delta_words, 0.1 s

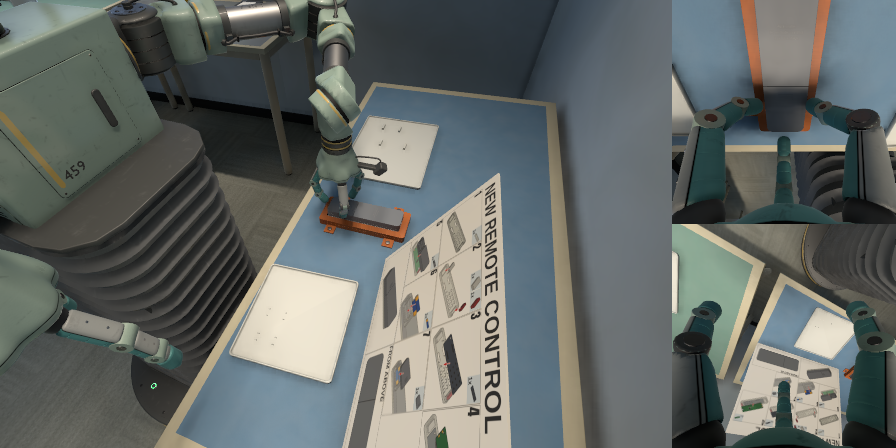R -252 305 106, 0 100 0, 39 0 92, 142, tips 0 -82 147, 71 41 147, -71 41 147. L -23 551 557, -1 100 0, 17 0 -99, 57, tips 0 37 147, 31 -18 147, -31 -18 146. Base. Camera 598, -4 75 66, 100 6 0

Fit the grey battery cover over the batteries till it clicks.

R right 0 tipaway 0 L up 5 near 1 open 1t500501500i501500500m500500500 B500500500
